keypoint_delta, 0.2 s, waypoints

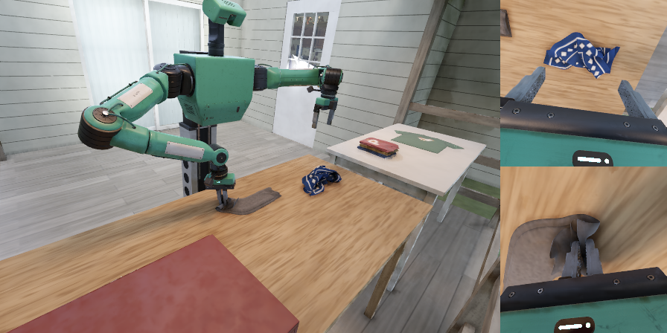R -68 573 828, 15 99 -2, -98 15 10, 8. L 358 300 1115, -1 100 0, 76 1 65, 110. Base. Camera 1391, 3 44 90, 100 -7 0

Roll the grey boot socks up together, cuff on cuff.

R506503499494502502503500501 L501500499499501501499500501 B500500500
